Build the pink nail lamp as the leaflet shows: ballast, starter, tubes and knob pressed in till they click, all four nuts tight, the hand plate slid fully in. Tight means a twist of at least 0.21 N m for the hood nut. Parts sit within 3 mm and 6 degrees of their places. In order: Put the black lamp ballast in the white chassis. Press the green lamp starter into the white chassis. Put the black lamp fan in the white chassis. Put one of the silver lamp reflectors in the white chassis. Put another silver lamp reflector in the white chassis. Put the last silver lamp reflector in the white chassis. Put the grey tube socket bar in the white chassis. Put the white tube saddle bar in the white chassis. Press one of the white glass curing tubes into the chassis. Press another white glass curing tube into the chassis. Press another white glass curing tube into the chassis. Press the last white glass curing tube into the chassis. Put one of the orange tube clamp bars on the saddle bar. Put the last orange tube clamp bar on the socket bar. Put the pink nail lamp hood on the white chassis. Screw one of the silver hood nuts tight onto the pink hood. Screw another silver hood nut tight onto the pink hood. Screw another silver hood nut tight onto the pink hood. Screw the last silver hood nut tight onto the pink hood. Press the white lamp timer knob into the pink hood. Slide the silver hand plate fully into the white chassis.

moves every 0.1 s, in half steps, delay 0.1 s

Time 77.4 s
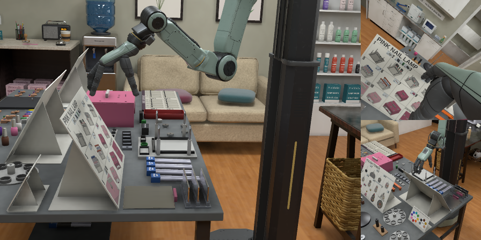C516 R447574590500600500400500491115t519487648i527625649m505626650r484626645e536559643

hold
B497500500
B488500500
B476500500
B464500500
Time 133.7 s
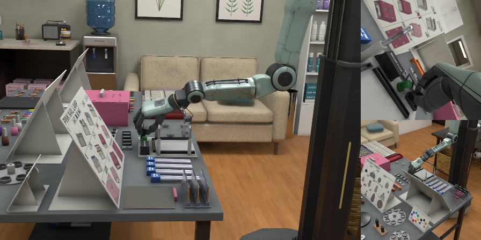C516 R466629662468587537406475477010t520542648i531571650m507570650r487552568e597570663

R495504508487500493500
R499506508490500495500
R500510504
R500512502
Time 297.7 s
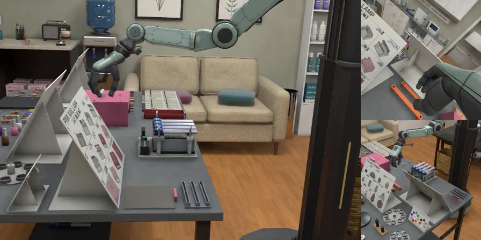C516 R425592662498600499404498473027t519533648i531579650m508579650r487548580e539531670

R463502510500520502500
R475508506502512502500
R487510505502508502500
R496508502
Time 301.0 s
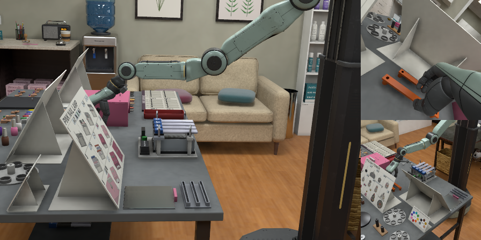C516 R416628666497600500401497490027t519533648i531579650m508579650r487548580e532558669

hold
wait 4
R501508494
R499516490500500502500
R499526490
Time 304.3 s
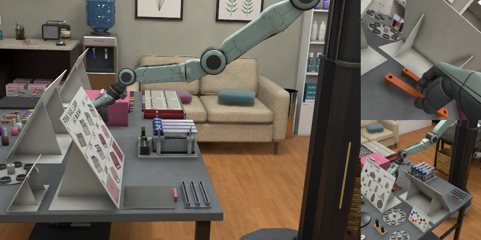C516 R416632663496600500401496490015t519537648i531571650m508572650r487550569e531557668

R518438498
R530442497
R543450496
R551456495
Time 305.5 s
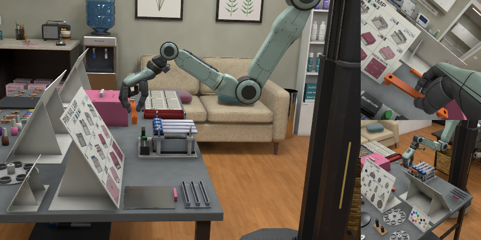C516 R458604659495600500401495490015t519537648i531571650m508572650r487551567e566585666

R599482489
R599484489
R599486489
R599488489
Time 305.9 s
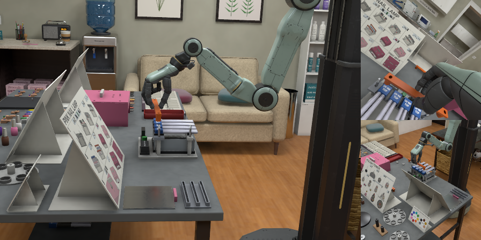C516 R480600657495600500401495490015t519537648i531571650m508572650r487551567e583591665

R595492489
R589496491
R577500491
R561508494
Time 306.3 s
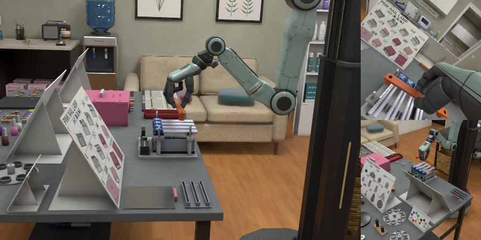C516 R501598654495600500401495490015t519537648i531571650m508572650r487551567e600594665

R541514496
R520514498
R506510499
hold
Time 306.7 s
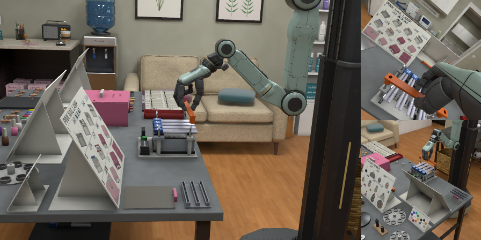C516 R509601654496600500401496490015t519537648i531571650m508572650r487551567e610595665

R500502500
hold
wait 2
Rt503515496i498491497m500494498r500501500
hold
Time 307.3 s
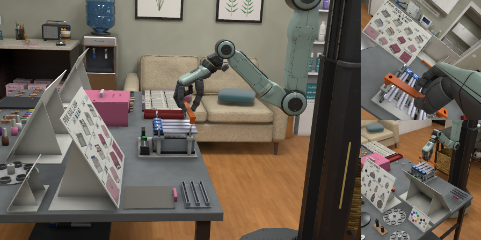C516 R509601654496600500401496490015t519537649i531571650m508572650r487551567e611595665

hold
hold
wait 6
R500500500500502500500
R498502500500504500500
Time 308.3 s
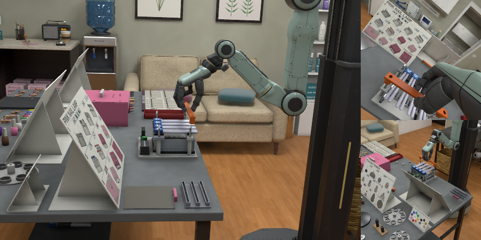C516 R509601654496600500401496490015t520537649i531571650m509572650r487552567e611595665

R498502500500504502500
R498502500500504502500
R500504500
R500506500
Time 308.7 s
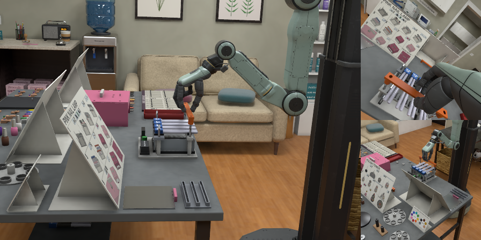C516 R508602654495600500400495494015t520537649i531571650m509572650r487552567e611595665

R500504500
R500504500
R500506500
R500506500
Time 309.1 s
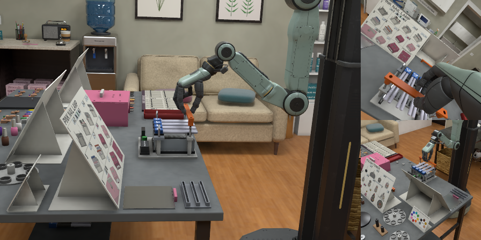C516 R508603654495600500400495493015t520537649i531571650m509572650r487552567e612595665

hold
hold
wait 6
R500504500
R500510500
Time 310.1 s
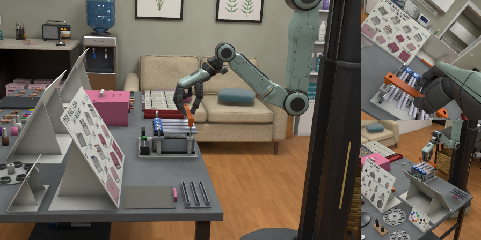C516 R508604654495600500400495493015t520537649i531571650m509572650r487552567e613595665

R500510500498500500500
R500508500
R500506500
R498504500
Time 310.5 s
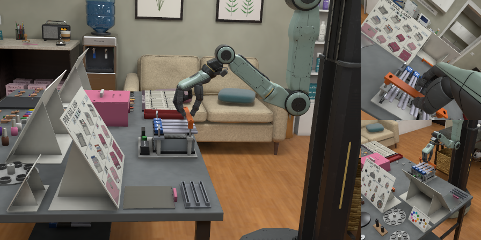C516 R508606653495600499400495493015t520537649i531571650m509572650r487552567e614595665

R500502500
R500502500
R502502500
R502502500
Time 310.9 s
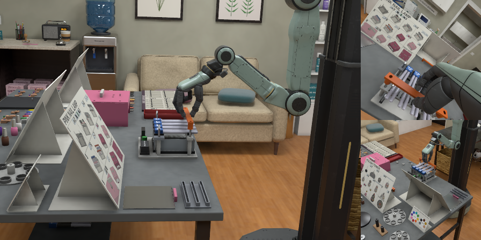C516 R508607653495600499400495493015t520537649i531571650m509572650r487552567e614594665

hold
R500502502
R498504500
hold
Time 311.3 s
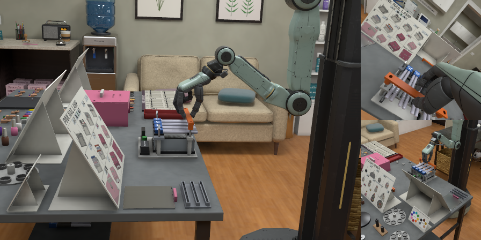C516 R508607654495600499400495493015t520537649i531571650m509572650r487552567e615594665

R500502500
hold
hold
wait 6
R500510500
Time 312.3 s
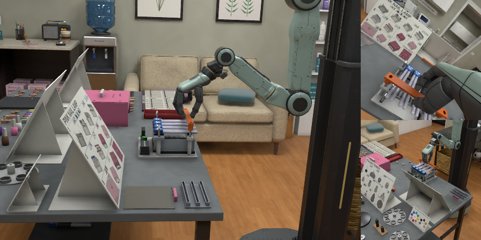C516 R508608654495600499400495493015t520537649i531571650m509572650r487552567e615594665

R500520500
R500524500
R500522500
R502518500
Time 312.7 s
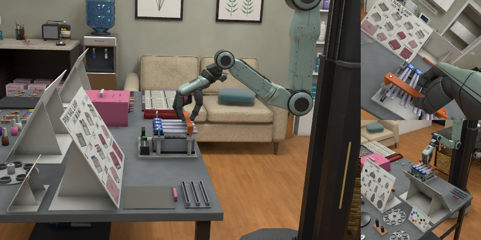C516 R508611654495600499400495493015t520537649i531571650m509572650r487552567e617594665

R500512500
hold
hold
hold
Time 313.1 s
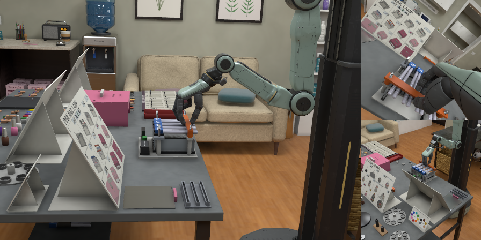C516 R508614654495600499400495494015t520537649i531571650m509572650r487552567e619594665

Rt501508498i499496499m500497499
R500498500t499500500i500499500m500499500
Rt500499500i500501500m500501500
R500498500
Rt501500500i500501500m500501500
Rt500499500i500501500m500502500
Rm500501500
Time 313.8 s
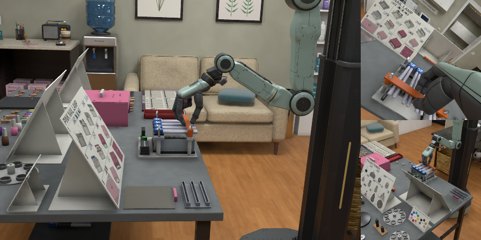C516 R508614654495600499400495494019t520535649i531573651m509574650r487552567e618594665

Rt500497500i500503500m500503500
Ri500504500m500504500r500499502
Rt500499500i500505500r500499506
Rt500501500r500499506
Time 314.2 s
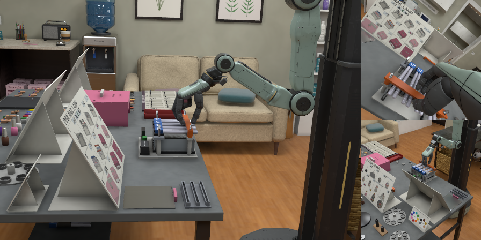C516 R508614654495600499400495494025t520532649i531576650m509578650r487551568e618594665

Ri499501500m499500500r500499507
R500498500r500499506
R500488500r500498505
R500476500r500499503
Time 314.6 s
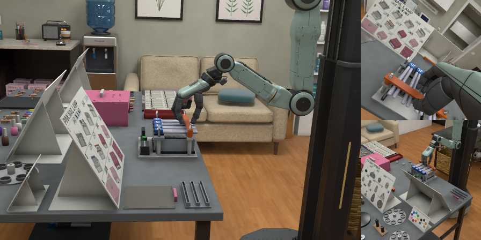C516 R508613654495600499400495493025t520534649i530578650m508578650r487549577e618594665

R500464500
R500460500
R500468500
R500480500
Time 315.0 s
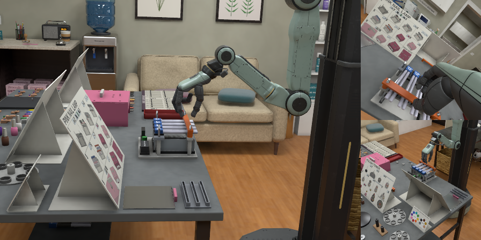C516 R508606654495600499400495494025t520534649i530578650m508578650r487548579e615594665

hold
R500498500
hold
hold
B501500500
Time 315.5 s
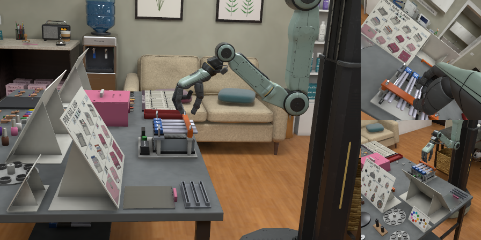C516 R508604654495600499400495494025t520534649i530578650m508578650r487548579e613595665

B509500500
B522500500
B534500500
B539500500
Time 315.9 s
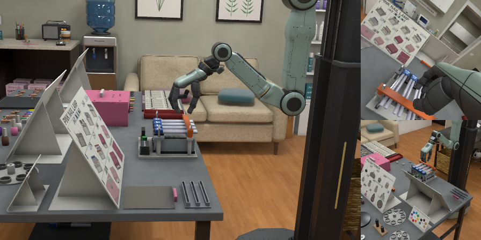C516 R502603653495600499400495494025t520534649i530578650m508578650r487548579e608595665

B536500499
B525500499
B511500500
hold
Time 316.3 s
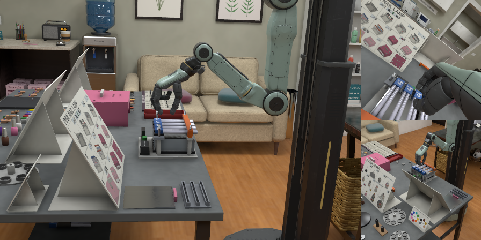C516 R487604652496600499400496494025t520534649i530578650m508578650r487548579e593595663

hold
hold
hold
hold
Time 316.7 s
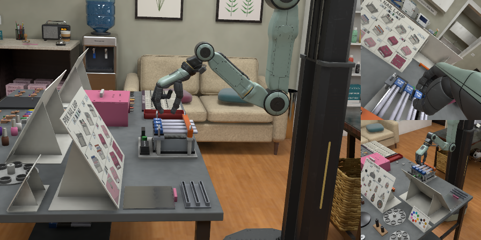C516 R488604652495600499400495494025t520534649i530578650m508578650r487548579e593595663

hold
hold
R486504503t500499500i500501500m500501500
R467508507
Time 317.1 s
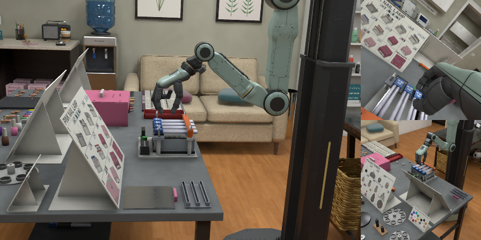C516 R488604652495600499400495494025t520534649i530578650m508578650r487548579e593595663

R441512512
R420518517500498500500
R406522519
R402522521
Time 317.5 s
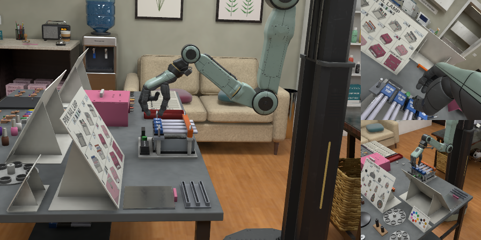C516 R473607655496600499400496493027t520533649i530579650m508579650r487548579e582594663

R400522521
R400522521502498502500
R399522523
R400522521
